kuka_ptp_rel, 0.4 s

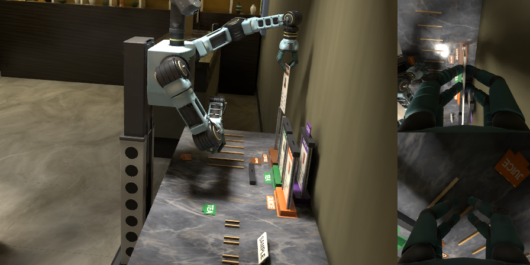R joints 31 3 -83 106 32 -104 -47, 230 80 66, 0 0 -100, -74 68 0, 14, tips 18 -15 131, 19 15 131, -19 15 131, -19 -15 132. L joints 120 36 -101 74 -71 105 41, 529 228 440, 0 4 -100, 100 6 0, 0, tips 19 8 129, 19 -7 129, -19 -7 129, -19 7 129. Torso joints 730. Base. Camera 326 -1701 782, -9 94 -34, 99 11 5

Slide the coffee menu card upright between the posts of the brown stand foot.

R: GRIP(13.9)
L: PTP_REL {A1 -0.54, A2 0.75, A3 -0.19, A4 1.15, A5 -0.35, A6 -0.76, A7 0.26}
